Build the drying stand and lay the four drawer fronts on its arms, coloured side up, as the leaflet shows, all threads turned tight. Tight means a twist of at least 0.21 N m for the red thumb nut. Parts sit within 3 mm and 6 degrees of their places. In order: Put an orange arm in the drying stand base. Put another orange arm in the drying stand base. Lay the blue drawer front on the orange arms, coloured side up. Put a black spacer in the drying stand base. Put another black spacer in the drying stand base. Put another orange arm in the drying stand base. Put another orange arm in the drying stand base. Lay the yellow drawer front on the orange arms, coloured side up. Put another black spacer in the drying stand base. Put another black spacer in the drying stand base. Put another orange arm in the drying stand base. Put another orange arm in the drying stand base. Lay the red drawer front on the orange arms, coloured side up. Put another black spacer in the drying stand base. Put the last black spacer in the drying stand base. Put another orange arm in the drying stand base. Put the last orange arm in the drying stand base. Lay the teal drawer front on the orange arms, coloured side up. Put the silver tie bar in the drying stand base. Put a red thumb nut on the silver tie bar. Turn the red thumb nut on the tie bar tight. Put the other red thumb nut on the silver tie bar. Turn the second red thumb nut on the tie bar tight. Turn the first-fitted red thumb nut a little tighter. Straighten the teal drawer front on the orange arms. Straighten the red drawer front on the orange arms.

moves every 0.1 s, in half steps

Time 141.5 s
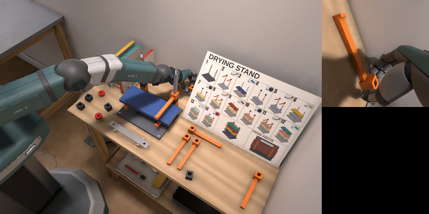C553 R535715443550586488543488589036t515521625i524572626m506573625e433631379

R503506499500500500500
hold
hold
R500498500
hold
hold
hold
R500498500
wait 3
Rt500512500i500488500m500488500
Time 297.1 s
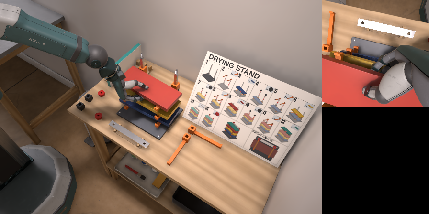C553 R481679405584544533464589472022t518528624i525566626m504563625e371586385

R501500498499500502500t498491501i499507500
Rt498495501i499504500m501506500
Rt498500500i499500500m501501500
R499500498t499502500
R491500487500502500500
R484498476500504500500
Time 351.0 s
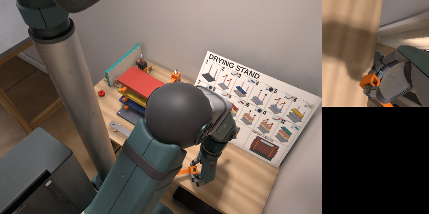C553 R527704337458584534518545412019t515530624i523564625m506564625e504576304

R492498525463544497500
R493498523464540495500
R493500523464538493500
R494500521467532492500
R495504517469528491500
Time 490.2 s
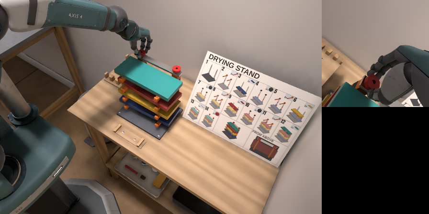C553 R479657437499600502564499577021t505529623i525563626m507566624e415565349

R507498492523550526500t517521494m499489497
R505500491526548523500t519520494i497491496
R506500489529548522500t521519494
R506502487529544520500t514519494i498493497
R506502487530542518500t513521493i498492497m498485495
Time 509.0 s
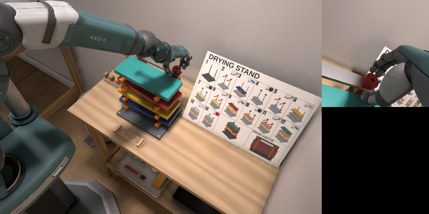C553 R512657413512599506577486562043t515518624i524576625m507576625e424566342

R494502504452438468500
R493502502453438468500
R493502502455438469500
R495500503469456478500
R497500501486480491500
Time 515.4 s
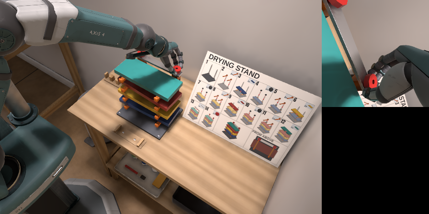C553 R512657414539591485537499593025t515526625i524567626m506566626e424567344

Rt502514496i498491497m500493497
Rt503525491i497485495m500488494
R500498500503510509500t503527491i498484495m500488495
R500494500510524522500t503524492i498486495m499489495
R503494499514536530500t505526491i498485495m499488495
R503494497517542531500t506525491i497487495m499489495
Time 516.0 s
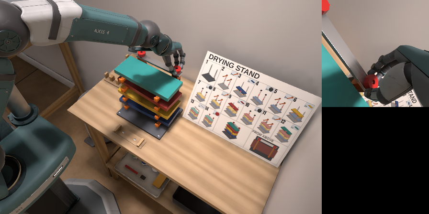C553 R512657414522596486553500585023t511527624i525564625m506565625e425568345

R504494495520546529500t508524492i497488496m500489496
R504494495523548526500t509523492
R504494493526550525500
R505496491528550524500
R506498489529550520500
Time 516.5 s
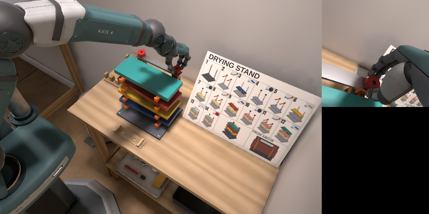C553 R512656415498600504583500556022t508528623i524563625m507568625e427569344

R504498489530550518500t513522493i498491497m498486495
R504500487532550517500t515522493m498485495
R502500486533548515500t516521493m498484494
R502500486534544511500t517521494
R500502487535540509500t518520494i497488496
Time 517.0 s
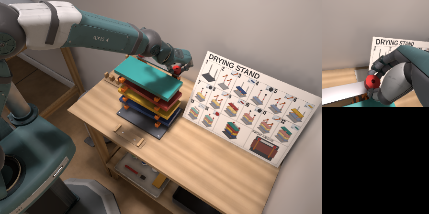C553 R512656414494594534598500520021t507530623i524564626m506567625e425567342

R499502491525528506500t518521493
hold
Rt519522493i498486496m500486496
hold
R501500496t516519494i498488496m499488496
Rt507508498i498495498m499495498
Rt499499500i499501500m499501500
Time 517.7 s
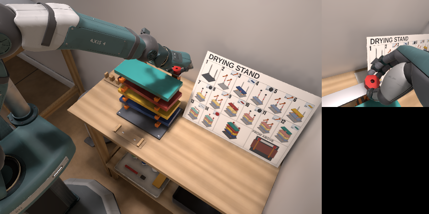C553 R512656414495591541599500512022t507529623i525565626m506568625e424566341

Rt500497500i499503500m500503500
Rt501495500i500505500m500504500
Rt504490501i500511499m500510500
Rt506491501i500509499m500510500
Rt505495501i499504499m500505500
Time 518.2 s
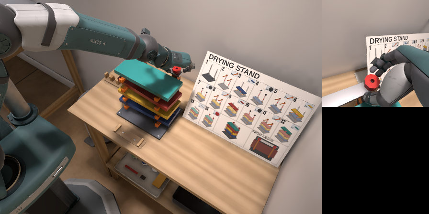C553 R512656413495591541599500511043t512519624i524576625m506578625e424566341

Rt504498501m500498500
R499500502488482490500i500499500
R499498504471460478500
R498498506460448473500
R498498506459444470500
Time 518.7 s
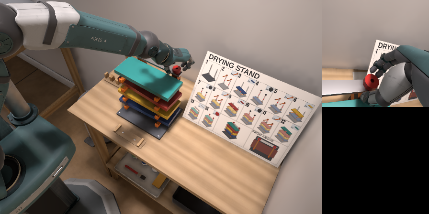C553 R512656413500598522592491539043t514518625i524575625m506575625e425566341

R496500505461444471500
R494500506459444470500
R494500504461444471500
R494500504460442468500
R494500504462442469500
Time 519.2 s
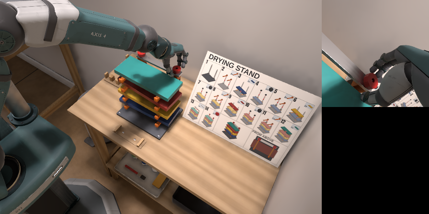C553 R512657413521598494562491578043t514518625i524575625m506575625e424567343

R492502504462444469500
R496502501473462479500
R498500499488484492500
R500500500
R499500502500500500500
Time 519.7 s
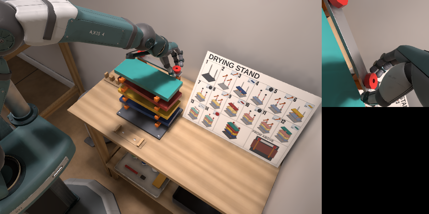C553 R512657413538591484537500593043t514518625i524575625m506575625e424567344

Rt501504500i500497500m500497500
Rt501512500i500489500m500489500
Rt501512500i500489500m500489500
Rt500502499i500498500m500498500
Rt501508497i499497498m500498498
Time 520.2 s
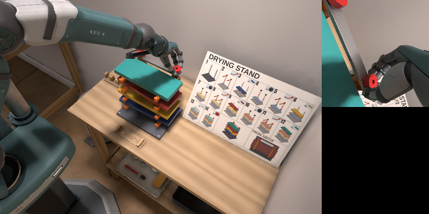C553 R512657414538591484537500593027t515526624i524568625m506568625e424567344

Rt502520493i498491497m500492496
Rt503529489i498486496m499487495
R502498501505512510500t503527490
R503496503510526520500t503527490i498485496m499487495
R506496502517536526500t504528490m500487495
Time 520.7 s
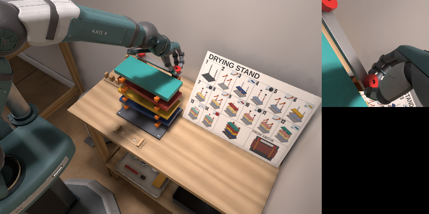C553 R512657414528595485547500588022t512529624i524566625m506566624e425567344

R506496500518540529500t506529489
R507496498521544528500t508530489
R508496496523548526500
R506496494526550525500t513530489i498490497m499488496
R506496494526550523500
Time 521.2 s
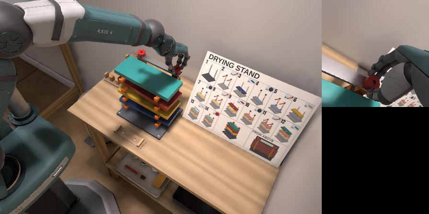C553 R512656414501600499578499562021t509529623i524563624m507567624e427569345

R507498492529550520500t515529489
R506500489530550518500
R506502487531548516500t515527489i498493497
R506502487534546513500
R504502487534544511500t517526490m498483494
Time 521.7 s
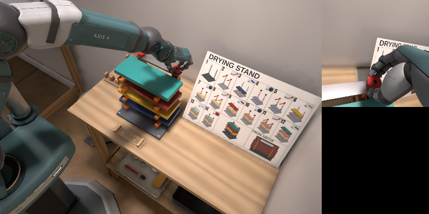C553 R512656415493596529596499526021t506531622i524563624m506570625e426567342

R504502487533540508500t519527490i498492497
R504502487523528505500t520527490i497491497m499481493
hold
Rt520527489i497487495
R504502495
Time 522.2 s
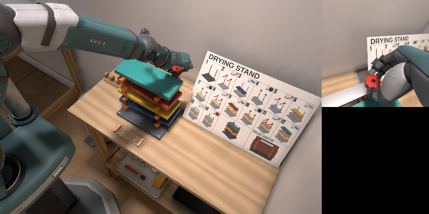C553 R512656414495591542599500512022t509530623i524566625m506568625e424566341

hold
hold
Rt516524491i497488496m499486495
Rt508510498i499495499m500494499
Rt500499500i500501500m500501500
Rt500497500i500503500m500503500
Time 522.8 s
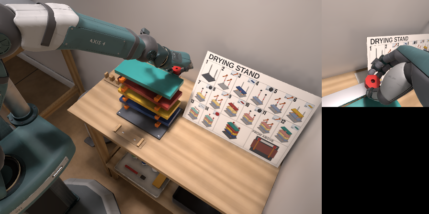C553 R512656414495591542599500512024t509529623i525566625m506569625e424566341

R503502497502502501500t501496500i500505500m500505500
Rt503490501i500509500m500509501
Rt505489501i499506500m500511501
Rt505494501m500503500
R498498499498498499500m500498500
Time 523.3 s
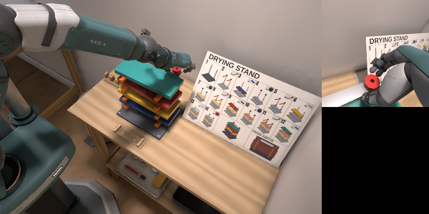C553 R512657413496591542599500511044t513518624i524575625m506579625e424566341

R499498502486482491500
R499498504471462480500
R498498506463448471500
R498498506459444470500
R496500505459444470500
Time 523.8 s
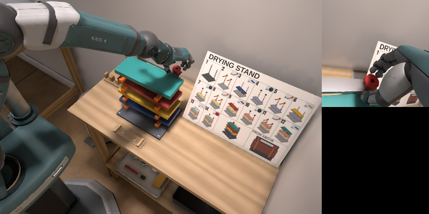C553 R512656413502598518589490544042t515518624i524575625m506576625e425566342

R496500505459444470500
R496500505462444469500
R494502504460444468500
R493502502460444468500
R493502502461444471500
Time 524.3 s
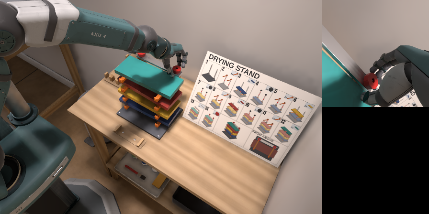C553 R512657413528596490553493584042t515518624i524575625m506576625e424567343

R496500501473462479500
R499500502488482490500
R500500500
hold
hold
hold
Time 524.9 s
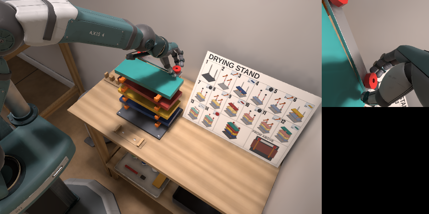C553 R512657413539591485537499593042t515518624i524575625m506576625e424567344

Rt501510500i500491500m500491500
Rt501512500i500488500m500488500
Rt500512500i500489500m500488500
Rt500502499i499499499m500501499
Rt501512496i499495497m500498497
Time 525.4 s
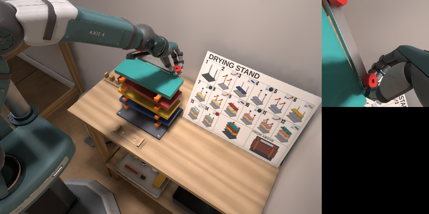C553 R512657413539591485537499593025t515528624i524569626m506567625e424567344

Rt503523491i498489496m500492495
R500498500503506505500t503525490i498486496m500489495
R499496502507518517500t503525491i498483496m499487496
R501494503512530527500
R504494501516538530500t505526490i498483495
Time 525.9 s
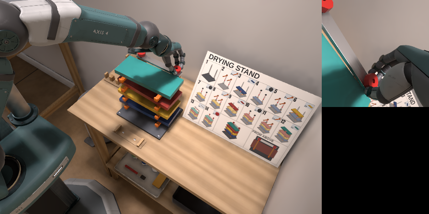C553 R512657414525596485550500586021t512529624i524566625m505565624e425567344

R504496499520544529500
R505496497523548528500i498486496
R504496495523548526500
R504496495526550523500t513525491i497488496m500489496
R504496493529550522500
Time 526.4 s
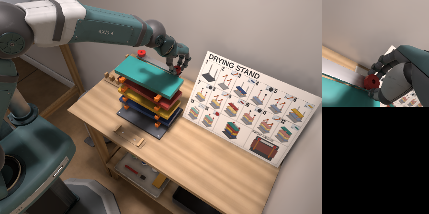C553 R512657414501600499578500563020t505530623i524564625m506566624e427569344

R503496490529550520500t518523492i497490496
R503498490532550519500t520522493
R501498490533548515500t522521493
R501498490534546511500t525520493
R498500493535542509500
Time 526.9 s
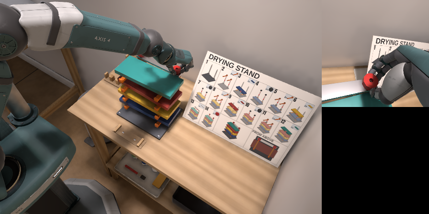C553 R513657413493595531597500523016t504534621i524566625m506564624e426567342

R497500497531534508500t513518495m500492497
R497500501520520504500t513519494m500491497
hold
hold
Rt514516495
R497500503t512509498i499494498m500496498
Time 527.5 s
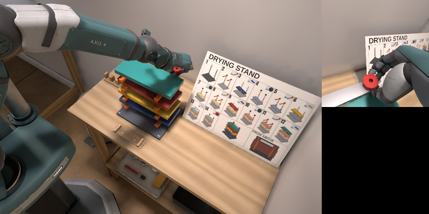C553 R513657413495591542599500511014t501536620i524566625m506565624e424566340

Rt509490503i500508500m500510501
Rt511473505i500518501m500517503
Rt511470504i500520501m500522502
R502500501t508477501i500515500m500517500
R503498497t504490500m500508499
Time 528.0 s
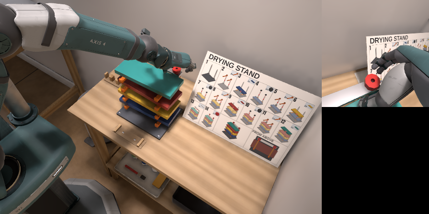C553 R512657413495591542599500511068t514506624i524588626m507589625e424566341

hold
R501498498500500500500
R500488500
R498474499
R497460501
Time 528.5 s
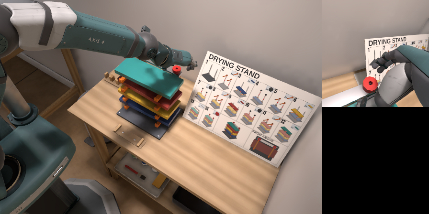C553 R512654413495591542599500511070t515504625i524590626m507589625e423565340

R496454499
R473462491498502506500
R442478479496502511500
R413490470495502517500
R400496466493502521500
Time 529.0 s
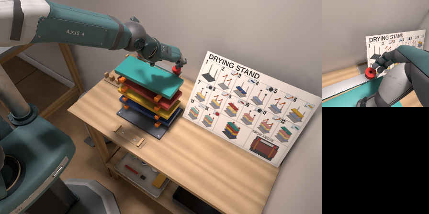C553 R499646408488591540599509509070t515504625i524590626m507589625e415560335

R393502466493502521500
R391510465493502521500
R391520465491502522500
R395530467491502522500
R398542470491500520500
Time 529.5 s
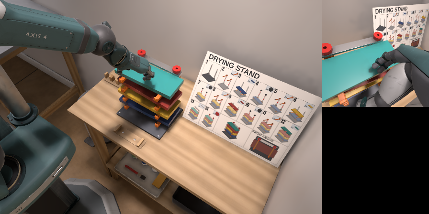C553 R472651399473590535596527506070t515504625i524590626m507589625e401555326

R402548471490500518500
R410546473491498516500
R419540476491498514500
R435532481492498512500
R450524486493498508500
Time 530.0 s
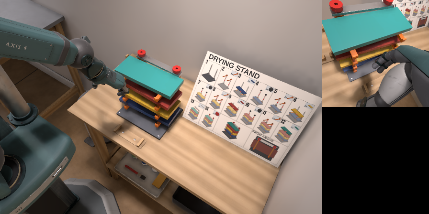C553 R451661392462588528592539505070t515504625i524590626m507589625e395554321

R471514493496500505500
hold
hold
hold
R499500497496482494500t500508500i500491500m500490500
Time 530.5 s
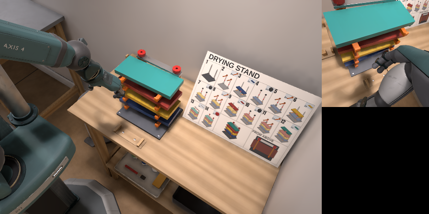C553 R449663392460588527591540505070t515504625i524589626m507589625e394553321

R499498496494462487500t500511500i500489500m500488500
R500498494491448482500t500511500i500489500m500488500
R500498494487442481500t500510500i500488500m500488500
R500498494486438479500t500509500i500489500m500490500
R500498494486436479500t500509500i500494500m500495500
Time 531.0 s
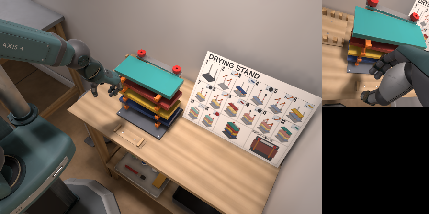C553 R449662389467594502586529541037t515519625i524571626m507570625e394553321

R498500493486436477500t500502499i500497499
R496500492486438477500t501511497i499492498m500493498
R494500492486438477500t500504499i500497499m500498499
R494500492486438477500t501510498i500496499m499496499
R496500492486438477500t500496501i501503501m500503501
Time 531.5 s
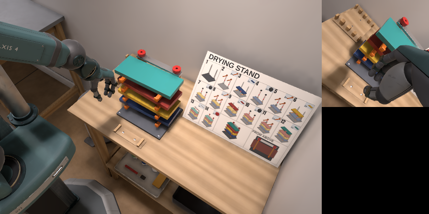C553 R449663386496597477552521583019t516531623i524564624m506565624e392553319

R496500492485438476500t500501500i500500501m500499500
R498500493485438476500t499495502i500503501m500503501
R498502493485438474500
R500502494485440474500
R503502497485440474500
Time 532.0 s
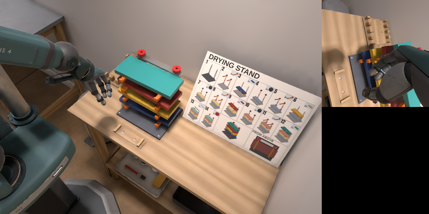C553 R450663384529592472511526596027t515526625i524567625m506568625e390553317

R507502498483440474500
R508504501484440472500
R512504502484440472500
R516504503482440471500
R519506506482442471500
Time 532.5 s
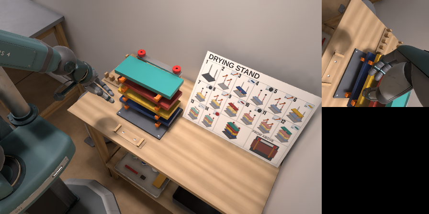C553 R455663385565575486466545583027t515525625i524568625m506568625e390553317

R522506509483442469500
R525504512483442467500
R527504513481442467500
R530506512479444468500
R532506512479444466500
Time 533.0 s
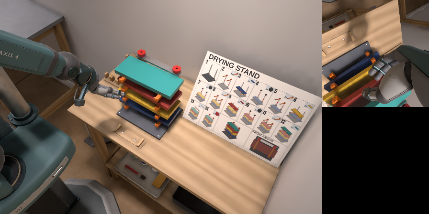C553 R462664389583555512448566554027t515525625i524568625m506568625e393553321

R534506513479444466500
R534506513477446465500
R534506513477448465500
R534504513477448465500
R532504510479452468500
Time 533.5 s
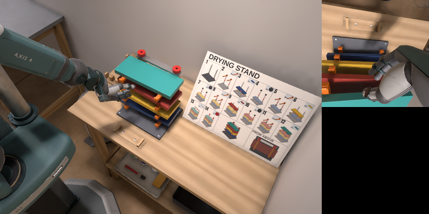C553 R471664395582533547458590510027t515525625i524568625m506568625e398554326

R529502509480458471500
R523502507485468476500
R517502505488476484500
R510502501492488491500
hold
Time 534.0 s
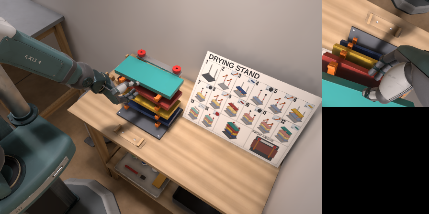C553 R475665397575527561472596492027t515525625i524568625m506568625e402555329

hold
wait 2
R506498506501500498500
R511498512
R512500514
R512500514500500500500
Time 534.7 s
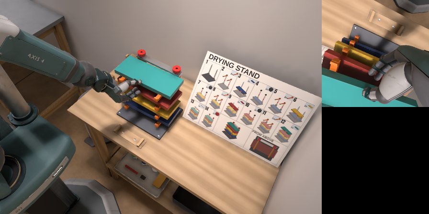C553 R477664398575526561472596492027t515525625i524568625m506568625e403556330

R512498516
R512498516501498498500
R512500516
R512500516
R510500516
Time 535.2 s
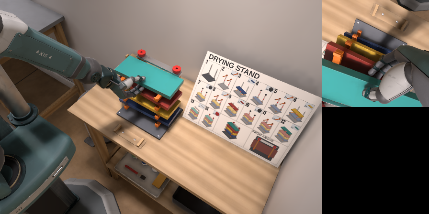C553 R480664403574526562473596492027t515525625i524568625m506568625e406557333

R508500513
hold
hold
R500500500500500500500
hold
Rt500507500i500494500m500494500
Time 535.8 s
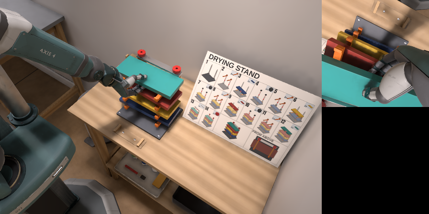C553 R481664405574526562473596492027t515525625i524568625m506568625e407558334

Ri500490500m500489500
Rt500507500i500495500m500495500
Ri500495500m500501500
Rt501513496i499495498m500494497
Rt502523491i498490496m499488495
Rt503526489i498487495m499485494
R498500499t503524490i498488495m499487494
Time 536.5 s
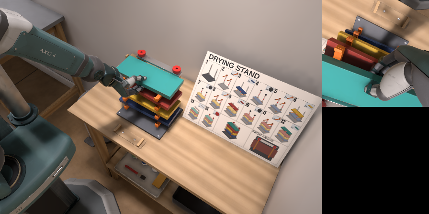C553 R482664405574526562473596492013t515533624i524560625m506562625e407558334

Rt504526490i498487495m500485494
hold
Rt504526489i497487495
Rt503525490m498486494
R499496497
R497494495t503524491i498488496m499487494
R498498493
R498502493
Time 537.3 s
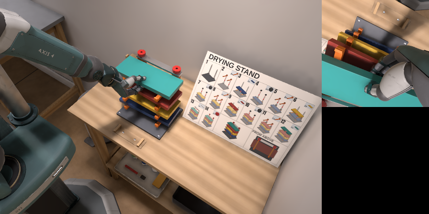C553 R481664404574526562473596492013t514533624i523560625m507562626e406557334

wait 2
Rt503523491
hold
R500500500499500502500t503517494i499491497m499490496
R500500500496500505500t501506499i500497499m500497499
R500498500494500506500t500499500i500501500m500501500
